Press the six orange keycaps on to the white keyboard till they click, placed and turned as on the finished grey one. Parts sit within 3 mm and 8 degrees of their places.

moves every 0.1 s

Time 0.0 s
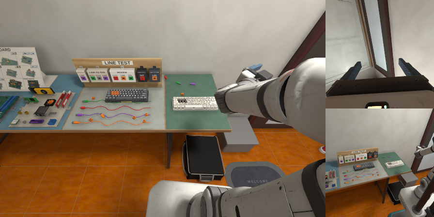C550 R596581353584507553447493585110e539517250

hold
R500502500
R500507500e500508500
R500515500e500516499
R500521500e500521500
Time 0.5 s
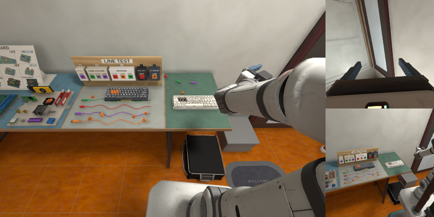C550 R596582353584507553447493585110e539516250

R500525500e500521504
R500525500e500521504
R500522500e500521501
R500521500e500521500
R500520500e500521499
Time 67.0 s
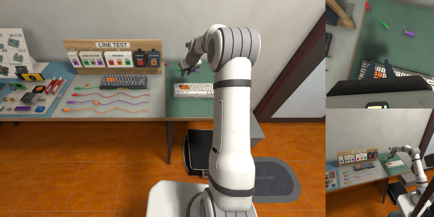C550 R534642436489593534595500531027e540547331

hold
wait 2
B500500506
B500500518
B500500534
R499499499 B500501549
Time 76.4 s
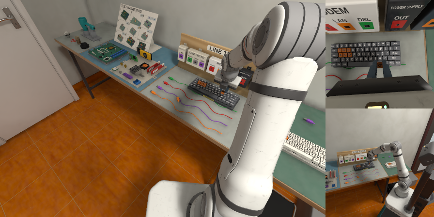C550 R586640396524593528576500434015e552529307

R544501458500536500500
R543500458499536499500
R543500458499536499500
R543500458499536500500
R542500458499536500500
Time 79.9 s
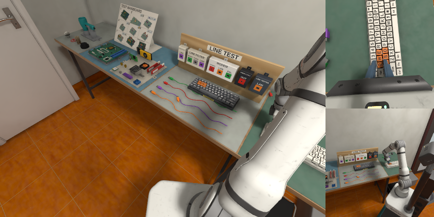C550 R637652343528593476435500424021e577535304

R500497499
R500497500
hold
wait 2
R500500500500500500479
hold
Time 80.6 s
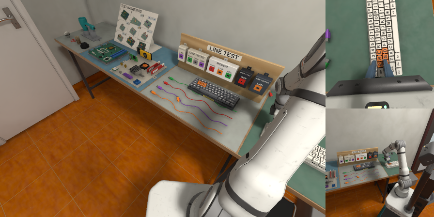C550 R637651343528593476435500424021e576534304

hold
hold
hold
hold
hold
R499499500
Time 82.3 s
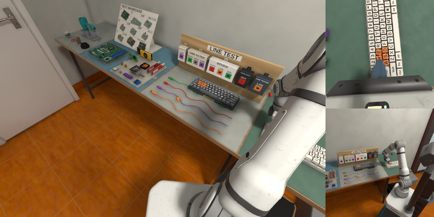C550 R637654344529593476435500424000e578535306

R501508499
R501502499
R501489499500499500500
R500474498500497500500
R498466497500493500500
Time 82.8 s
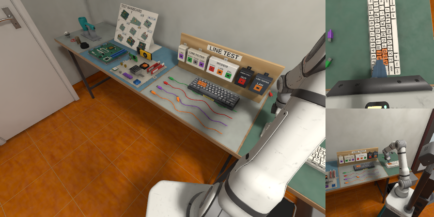C550 R637647343529593477438500422000e575533302

R496468496501487501540
R495476495501484502540
R495484495501484502540
R496492497500489501540
R498497499500494500540
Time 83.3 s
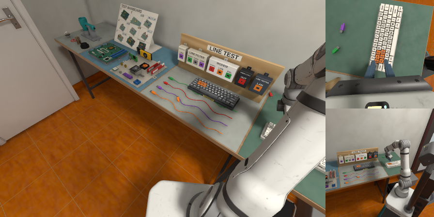C550 R635637341531594486459500409029e568526292

R499500500500498500540
R500500500500500500532
hold
hold
hold
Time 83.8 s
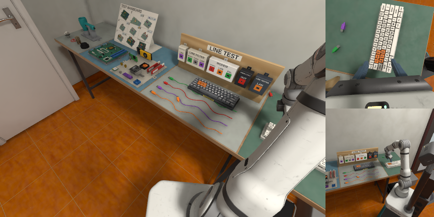C550 R635637341531594486460500409066e567526292

hold
hold
hold
hold
hold
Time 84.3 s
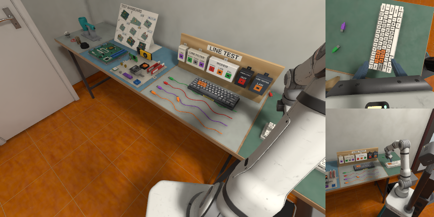C550 R635637341531594486460500409066e567526292

hold
hold
hold
hold
hold
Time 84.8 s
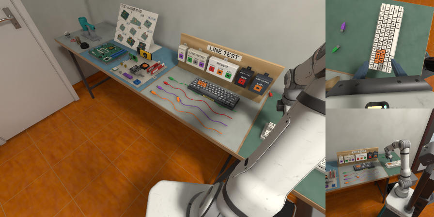C550 R635637341531594486460500409066e567526292

done
